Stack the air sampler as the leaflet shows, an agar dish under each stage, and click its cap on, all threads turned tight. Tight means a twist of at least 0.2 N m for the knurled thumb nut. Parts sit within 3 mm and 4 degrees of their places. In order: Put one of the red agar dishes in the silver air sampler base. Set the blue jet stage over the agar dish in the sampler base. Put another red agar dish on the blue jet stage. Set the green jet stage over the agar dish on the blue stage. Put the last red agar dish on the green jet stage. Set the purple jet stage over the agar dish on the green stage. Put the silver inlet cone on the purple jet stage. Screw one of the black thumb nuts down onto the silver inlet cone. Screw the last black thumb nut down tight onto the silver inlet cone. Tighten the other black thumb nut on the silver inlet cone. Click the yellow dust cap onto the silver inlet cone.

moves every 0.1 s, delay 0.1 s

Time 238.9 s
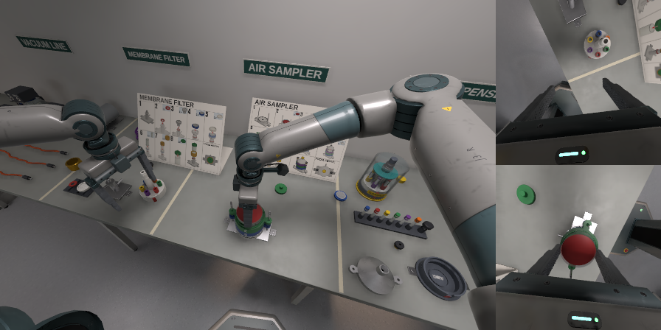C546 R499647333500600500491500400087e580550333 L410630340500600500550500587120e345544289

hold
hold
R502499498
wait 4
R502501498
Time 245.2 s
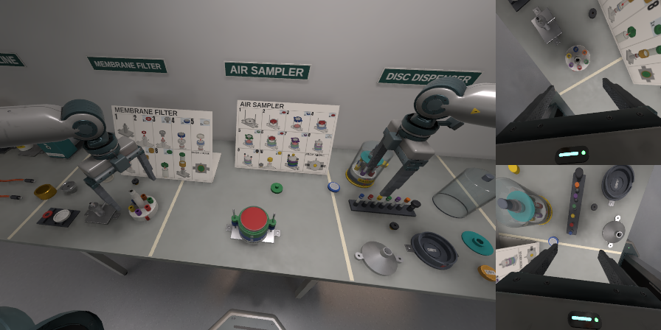C546 R598620346500600500491500400102e651539280 L410630340500600500550500587120e344544289

B513565431
B512561435
B511555441
B509547449
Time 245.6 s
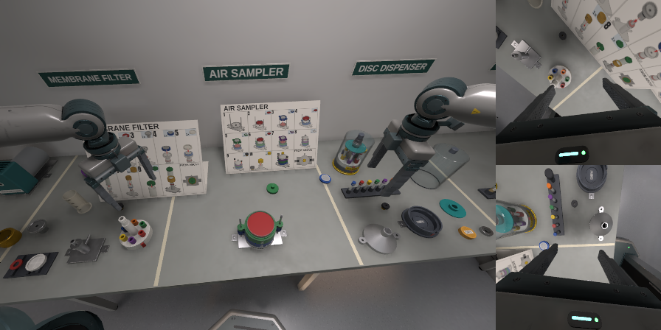C546 R598620346500600500491500400102e651539280 L410630340500600500550500587120e345544289

B506538460
B504526472
B502513485
hold
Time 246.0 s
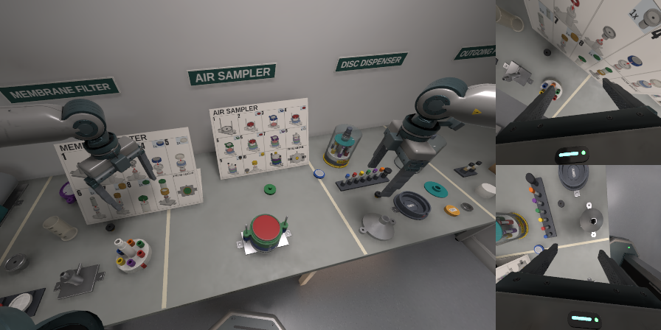C546 R599620345500600500491500400102e652539279 L410630340500600500550500587120e345544289

hold
hold
hold
hold
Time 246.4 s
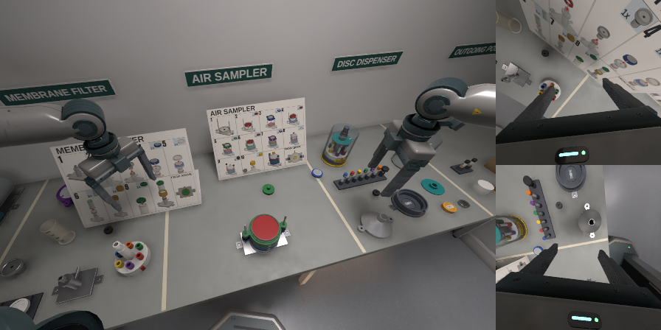C546 R598620345500600500491500400102e650539280 L410629340500600500550500587120e343544289

L499489499500501500508
L500476499
L498458500500502500500
L494446501500503500500
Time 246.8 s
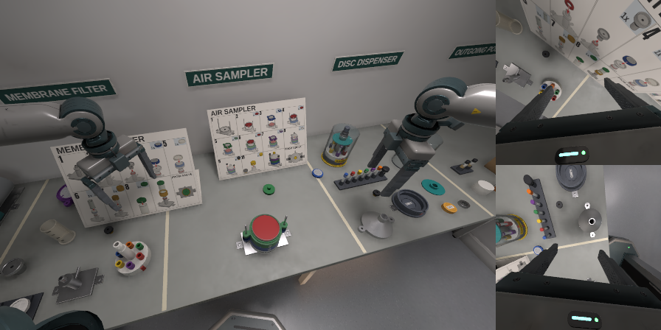C546 R598620345500600500491500400102e651539279 L410628340500600500550500587128e344544288

L483438504500504500500
L471438508500505500500
L455447512500505500500e492493479
L443459516500505500500
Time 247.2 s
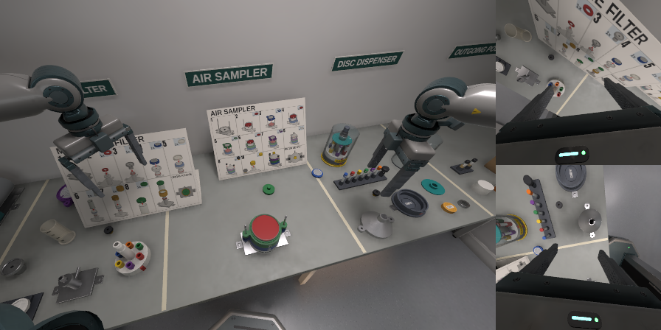C546 R598620345500600500491500400102e651539280 L406611342500600500553500585128e342541284

L434472519500505500500
L429483520500504501500
L426490521500504501500
L425493522500504501500
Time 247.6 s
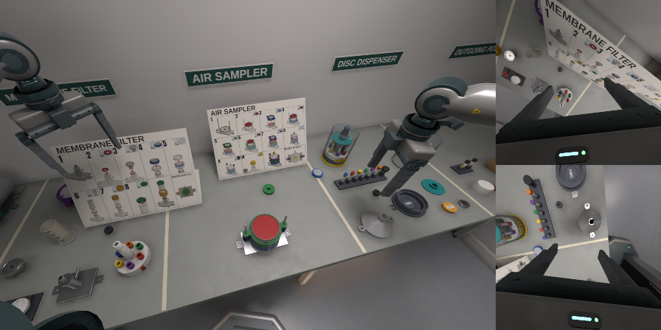C546 R598620345500600500491500400102e651539280 L388600347501600500558499582128e339541277

L425495522500505501500
L425495522501505501500e500498500
L424496522501505502500
L424495522501504502500
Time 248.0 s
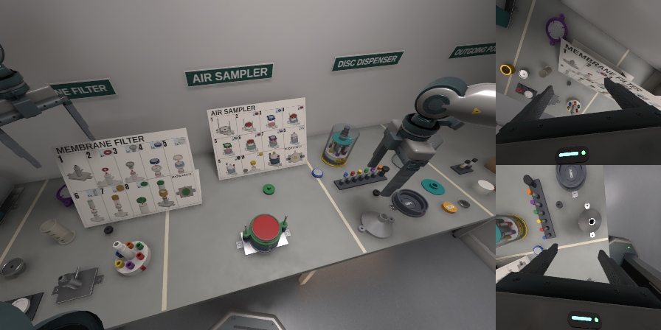C546 R598620345500600500491500400102e651539280 L365598354501600500562499579128e338543274

L424496522501504502500
L424499522500504502500
L426507522500505501500
L431518521500505501500
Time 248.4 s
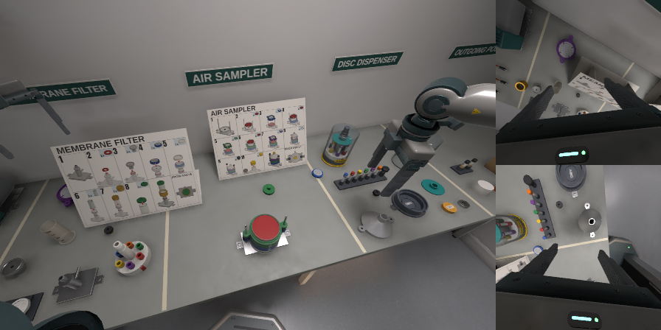C546 R598620345500600500491500400102e651539280 L342597361501600500565499576128e339542277

L441536518501505502500
L454552514501505502500e510508522
L469565508501505502500
L482572504501504502500
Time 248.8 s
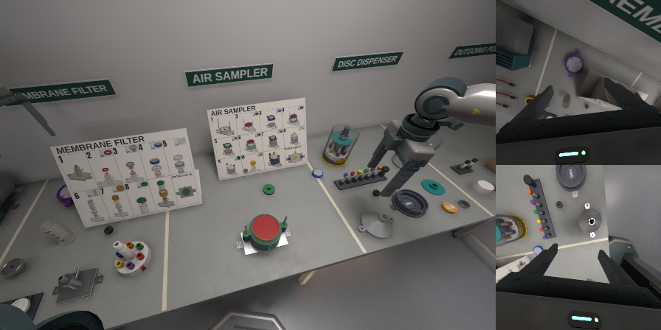C546 R598620345500600500491500400102e651539279 L323605367502600500569499572128e342542284

L492576501501504502500
L498577500501504502500
L500576499501505501500e505524513
L501573499501505501500e507522516
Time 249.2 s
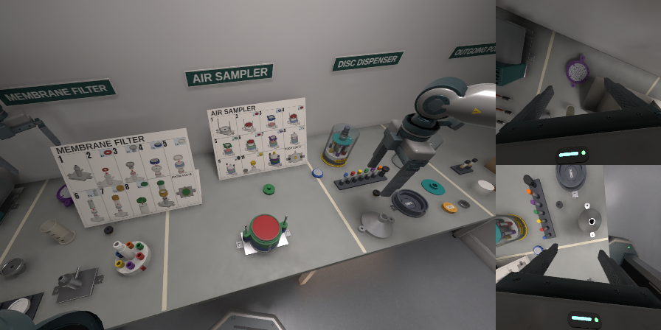C546 R598620345500600500491500400102e651539279 L318628368500600500573500569128e343549287

L500565499
L500555499501503500500
L501542499
L500531498
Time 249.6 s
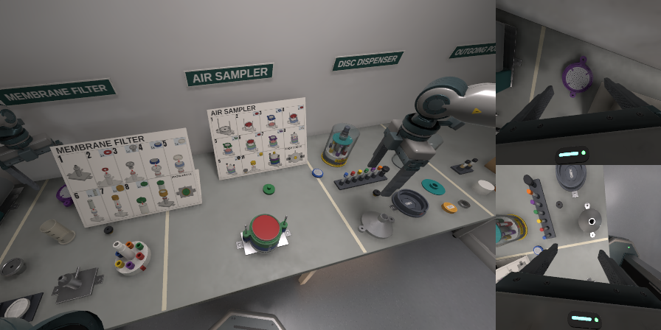C546 R598620345500600500491500400102e651538279 L318649368500600500576500566128e345555292

L501519499500501500500
hold
hold
hold
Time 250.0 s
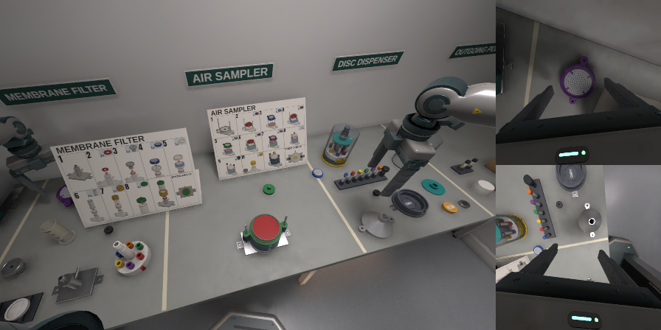C546 R598620345500600500491500400102e651538279 L318658368501600500576500565128e347559294

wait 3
L501498498
L502497498
hold
hold
L501498499
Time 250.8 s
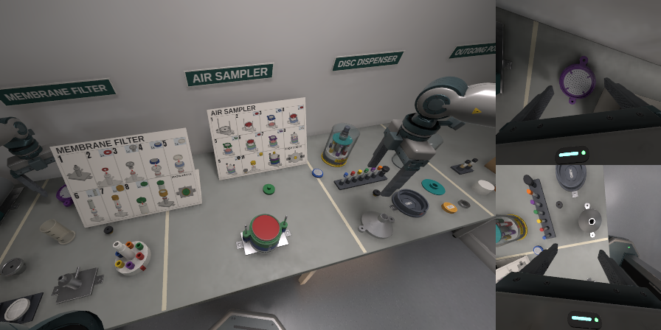C546 R598620345500600500491500400102e651538279 L319658368500600500576500564128e346559294

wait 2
L500508498
L500517498
L500525497
L500527498
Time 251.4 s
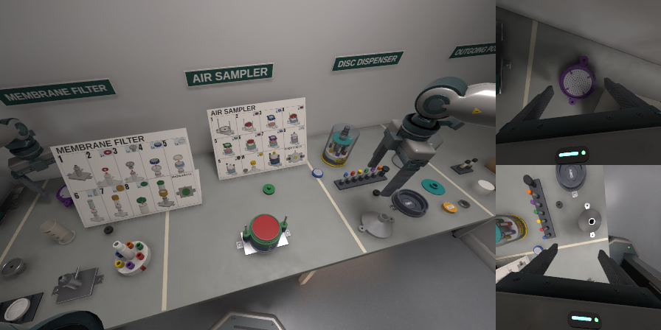C546 R598620345500600500491500400102e651538280 L318660368500600500576500564128e347560294

L500524498
L501520499
L501513499
hold
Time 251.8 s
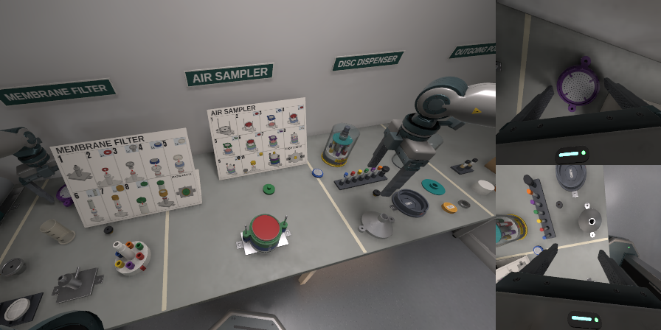C546 R598620345500600500491500400102e651538279 L318667368501600500576500564128e349564297

hold
hold
hold
L501499498500500501462
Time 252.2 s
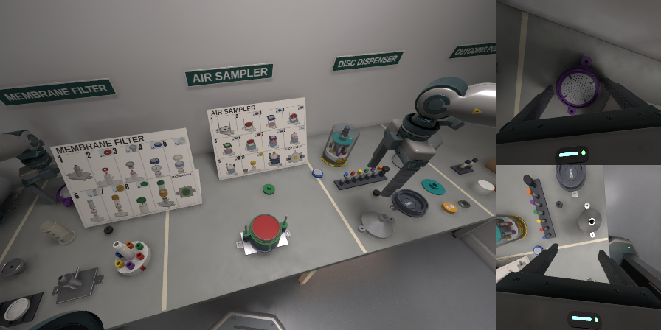C546 R598620345500600500491500400102e651538279 L318670368500600500576500564128e349566297

hold
hold
hold
L500496499
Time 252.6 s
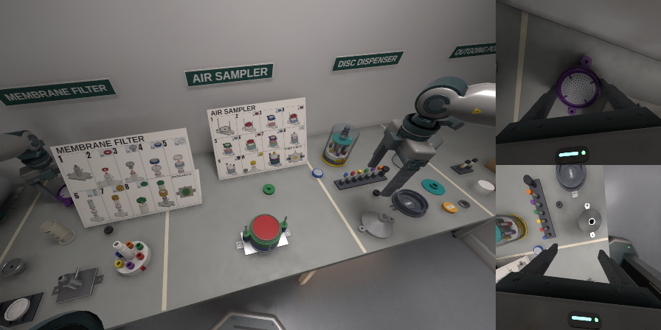C546 R598620345500600500491500400102e651538279 L318670368500600500576500564104e349565297

L500487499
L500474499500502500500e497486496
L501456499501505500500e491478491
L502440499501508500500e489472486
L502429499500510500500e489471485
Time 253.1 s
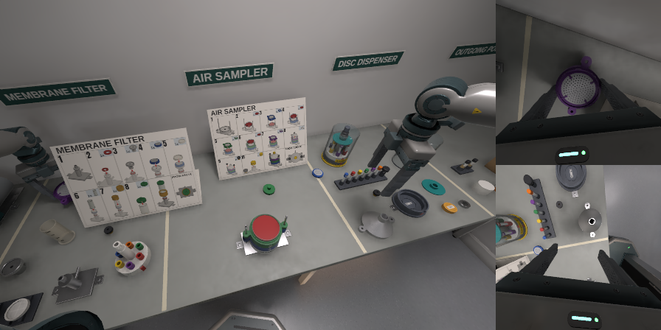C546 R598620345500600500491500400102e651538279 L318665368500600500578500563104e348562295

L501422499500512500500e491472484
L501420499500513500500e493473487
L501419498500513500500e494475489
L501418498500513500500e497474491
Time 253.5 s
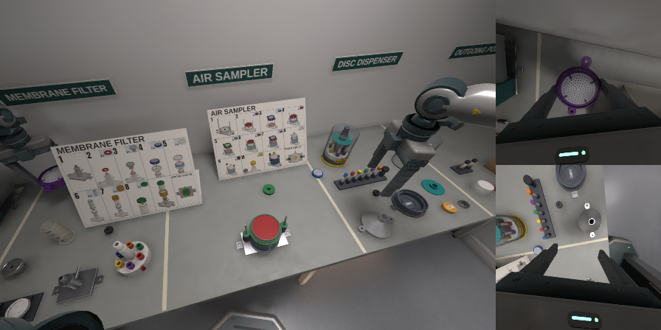C546 R598620345500600500491500400102e651539279 L318643368500600500584500554104e344553289

L501417498500513500500
L502417498500513500500
L505418498499513500500
L514421496499513500500
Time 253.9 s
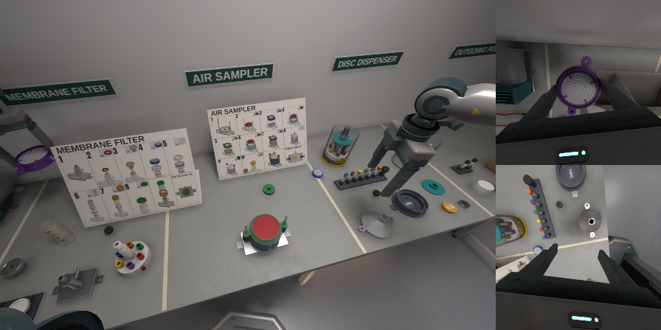C546 R598620345500600500491500400102e651539279 L318618368500600501591500541104e343546285

L525427493499514500500
L543442489500514500500
L558459485500514500500e494492483
L569479482500513500500e493497484
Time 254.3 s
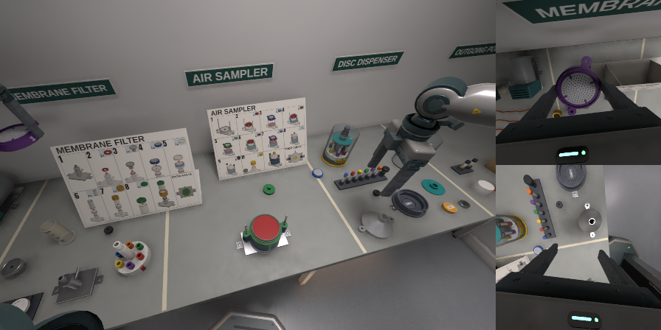C546 R598620345500600500491500400102e651539279 L324596367500600500596500528104e343540284

L575494481500513499500
L579504481499513499500
L580510481499513499500
L580512481499513499500
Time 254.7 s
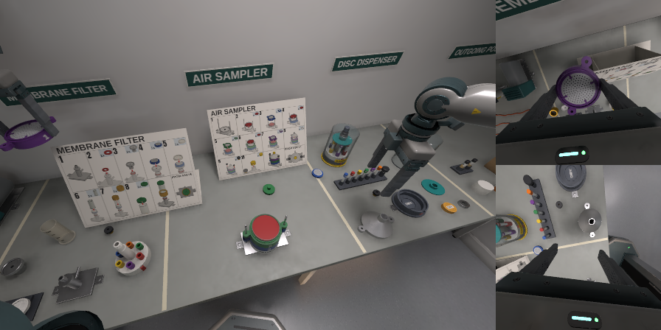C546 R598620345500600500491500400102e651539280 L345592362499600501599501514104e340540278

L580513480500514499500e501499502
L580513480500514498500
L580513480500514498500
L580513480499513498500
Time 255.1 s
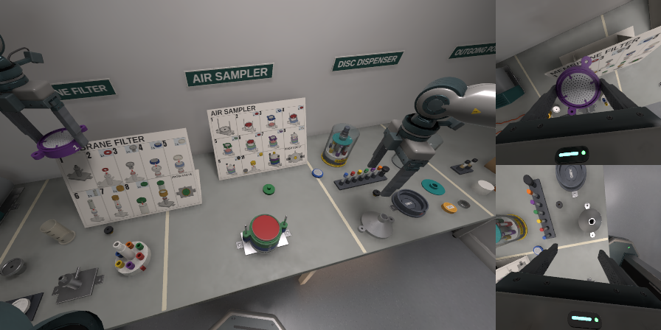C546 R598620345500600500491500400102e651539280 L369596357499600501600501500104e340541277

L580513480499513499500
L580513480499513499500e515488529
L581513480499513499500e518485533
L581513480499513499500e522482537
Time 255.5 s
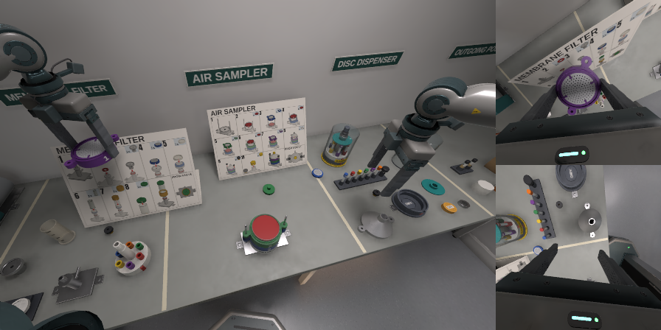C546 R598620345500600500491500400102e651539280 L392599352499600501599501486104e342539283

L580513479499514499500e526483541
L580513480500514499500e529485544
L580513479499514498500e536483548
L580514480499513498500
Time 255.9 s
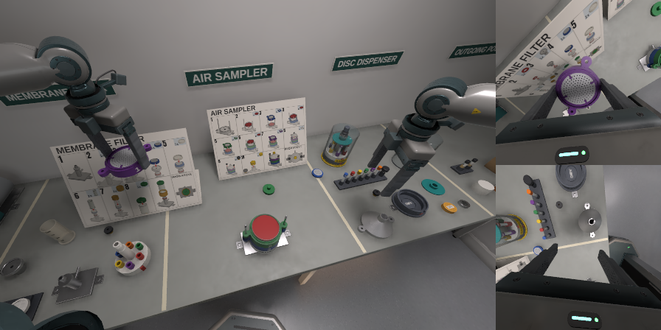C546 R598620345500600500491500400102e651539280 L416603347499600501596501472104e349533294

L580513480499513498500
L580514479499513499500
L580514479499514499500e558488555
L580514479499513499500e564489554
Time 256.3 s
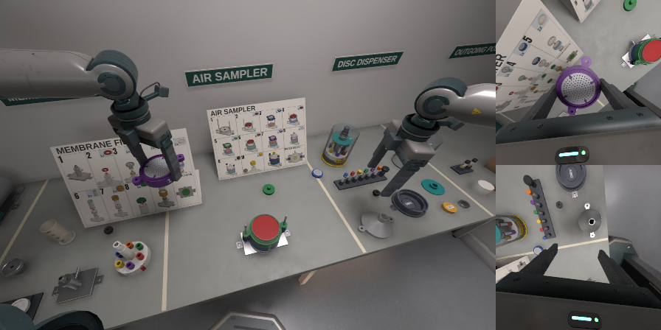C546 R598620345500600500491500400102e651539279 L439607341499600501591501459104e362529310

L580513480500513498500e569491551
L580513480500513498500e573495549
L579513479500514499500e577498546
L579513479499514499500e581501542
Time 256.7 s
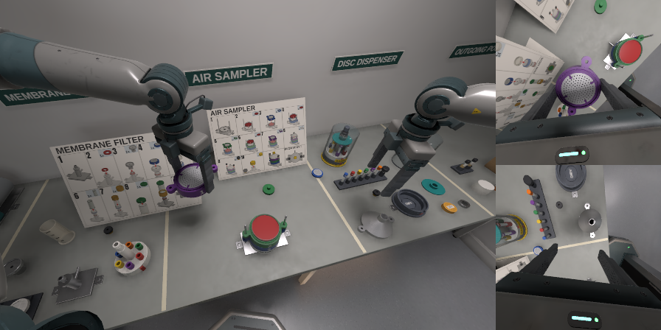C546 R598620345500600500491500400102e651538279 L463611336499600501584501446104e381525325

L579514479499514499500e583502537
L579513480499513499500
L578515480499513499500
L575518480500513499500
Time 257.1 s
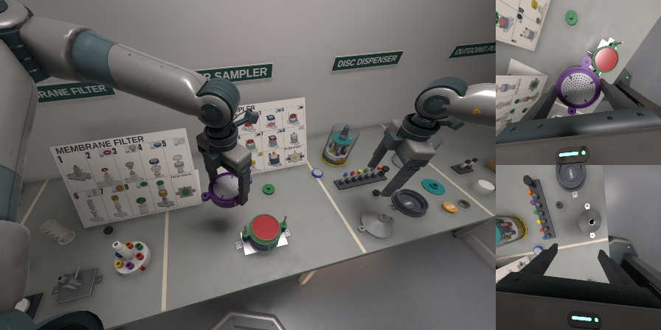C546 R598620345500600500491500400102e650538279 L487615330499600500575501434104e406524338

L569522481500513499500
L557528484500511499500
L544531488500509499500
L527531492500507499500e534522506
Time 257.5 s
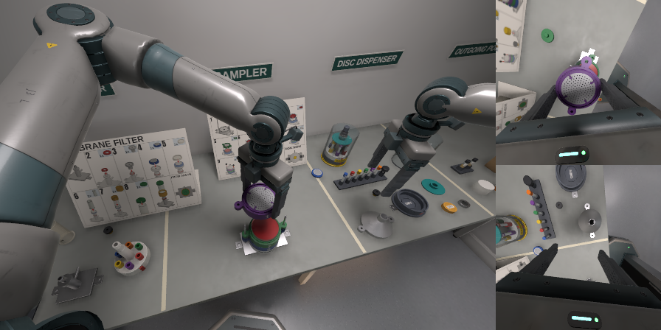C546 R598620345500600500491500400102e650538279 L509622325499600500566501425104e430529344

L514526495500505499500
L505517497
hold
hold
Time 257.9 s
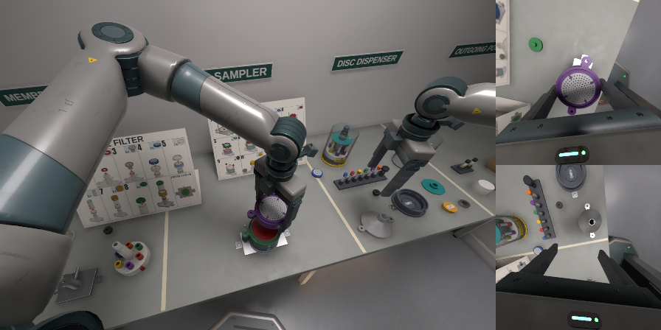C546 R598620345500600500491500400102e650538279 L516631323500600500561500421104e439535345

hold
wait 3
L498499499
L497500499
hold
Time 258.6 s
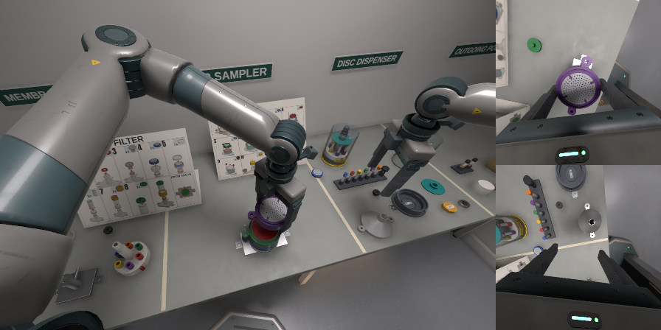C546 R598620345500600500491500400102e650538279 L516632323500600500561500421104e439535346

hold
hold
L492503494
L486508490
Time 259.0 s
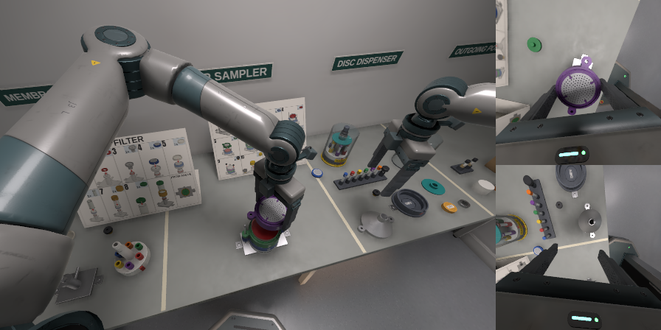C546 R598620345500600500491500400102e650538279 L515632324500600500561500421104e439535346

L484513489
L487516491
L492515494
L496515496
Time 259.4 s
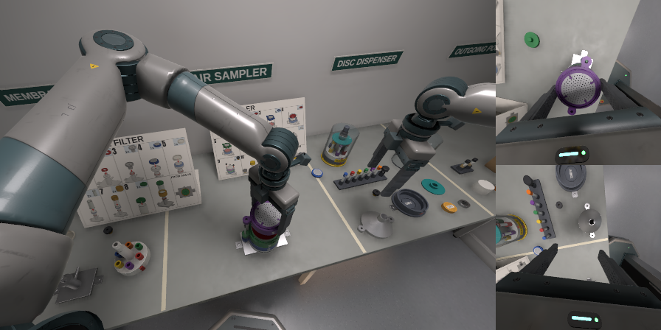C546 R598620345500600500491500400102e650538279 L512635321500600500561500420104e437538346

L498516498
L499519498
L499523499
L498524499
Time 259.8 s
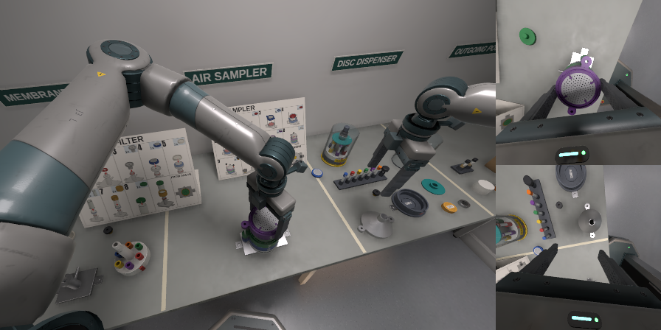C546 R598620345500600500491500400102e650538279 L511641320500600500561500421104e437542346

L499522499
L499517499
L499510499
hold
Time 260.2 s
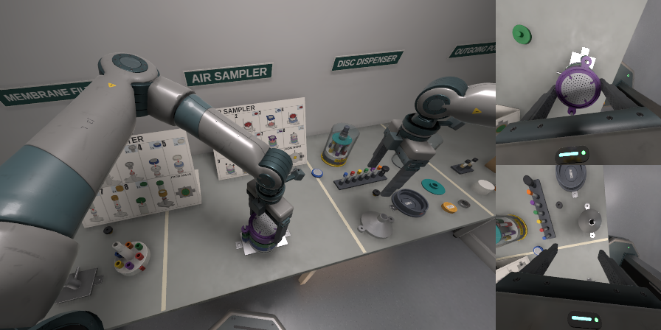C546 R598620345500600500491500400102e650538279 L511648320500600500561500420104e438547347

hold
hold
L499500499500500499516
R499499499
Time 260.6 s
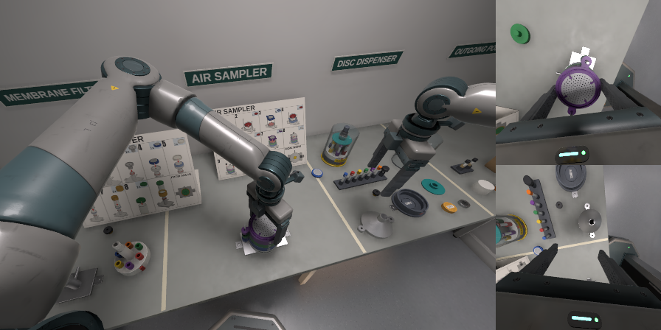C546 R598620345500600500491500400102e650538279 L511649320500600500561500420104e438548347

hold
hold
R500500498500500500460 L499498499
R506505494500499500460 L499489499
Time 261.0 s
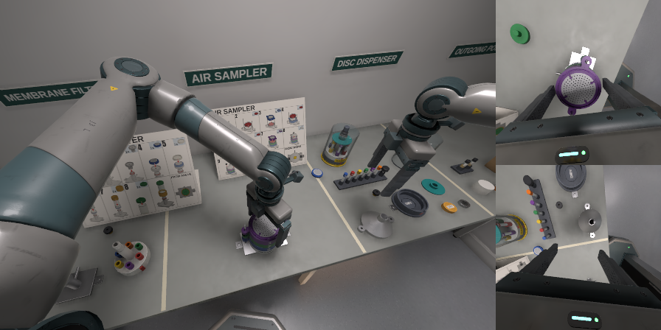C546 R598620345500600500491500400102e650538279 L511650320501600500561499420120e438549347

R513513489500498500467 L497478500e498482498
R523524482500496500500 L492463501
R530534476500495500500 L483454502
R534543473500494500500 L468453505
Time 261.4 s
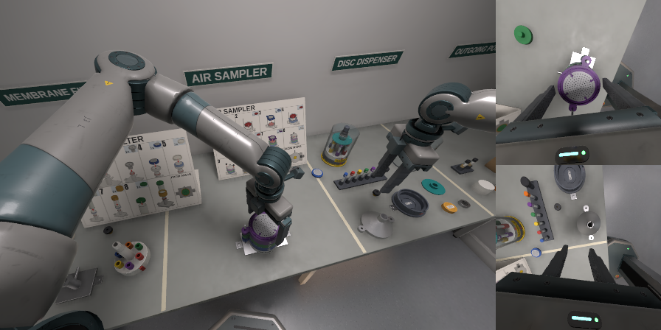C546 R601623343500600500493500400052e652540276 L511645320501600500561499420120e437544347

R533548473500494500500 L452459509
R527549478500494500500e510520480 L439471512
R519546484500495499500 L431482513
R511538490500496499500 L427490514500500501500e424492479
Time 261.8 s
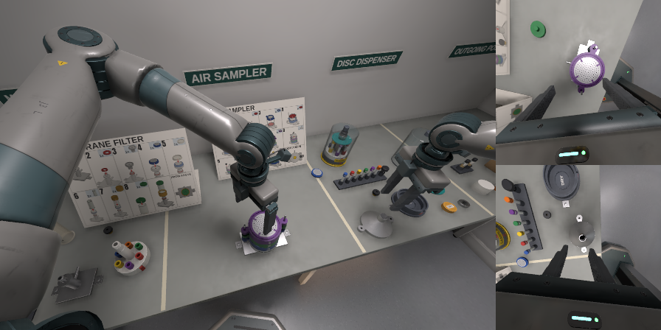C546 R611638336499600500499499400052e657548267 L499632323501600500561499420120e421535344

R505529494 L426496513e423496474
R502518498 L426498514e425499470
L426499513e425502465
R500502499501500500500 L425499513e425505460
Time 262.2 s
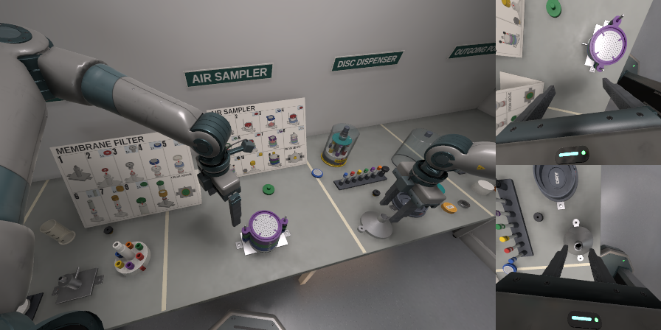C546 R615648333500600499503499400052e658551266 L477630328501600500561499420120e397533337

L425500514e426505455
L425500514
L426500513
L428499513
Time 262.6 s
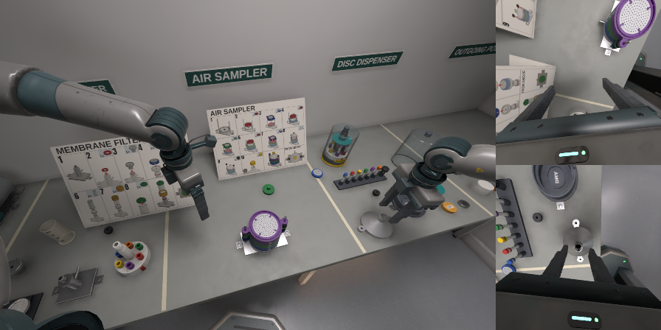C546 R615649333500600500503500400052e658552266 L455630332501600500561499420120e374534324

L431499512
L439500511e458510455
L448500510e467508462
L459499508e477505471
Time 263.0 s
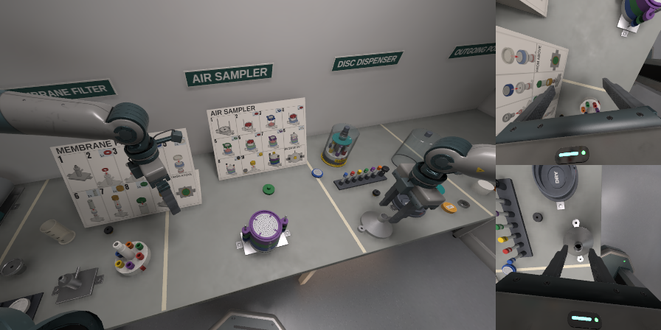C546 R615649333500600500503500400052e658552266 L434630336501600500561499420120e357538307

L470499505
L481499503
hold
hold
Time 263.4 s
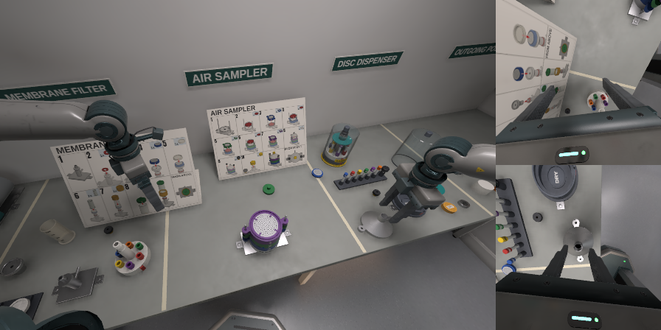C546 R615649333500600500503500400052e658552266 L423630339501600500561499420120e351540299

hold
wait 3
L501499499
hold
hold
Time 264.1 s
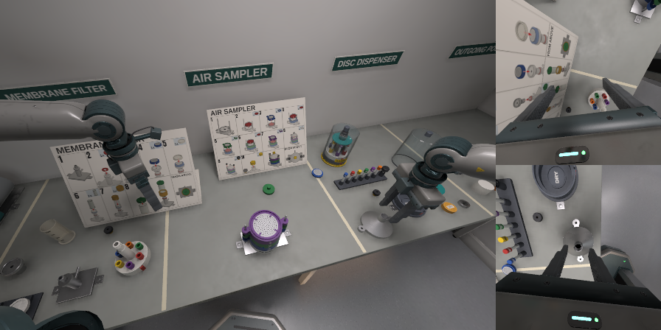C546 R615649333500600500503500400052e658552266 L422630339500600500561500420120e350540299

hold
hold
R500507499
R500514499
R500520499 L500500499
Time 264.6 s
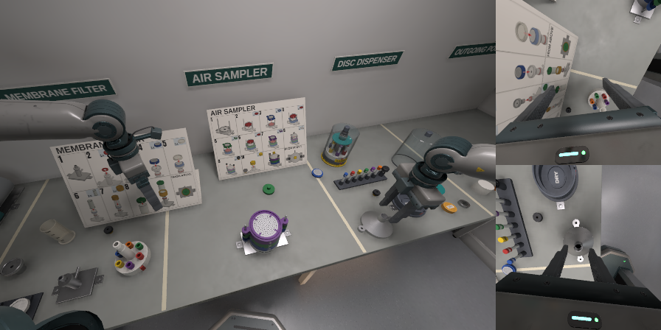C546 R615649333500600500503500400052e658552266 L422630339500600500561500420120e350540299

R500521500
R500519500
R500516499
R500511499
